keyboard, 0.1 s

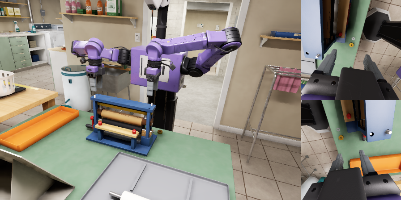R -268 353 936, 0 100 0, -31 0 -95, 46. L 31 331 880, -1 100 0, 32 0 95, 75. Base. Camera 586, 2 40 92, 100 -6 0

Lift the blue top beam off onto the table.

R> a9 r17 s5 L> a11 r20 s6
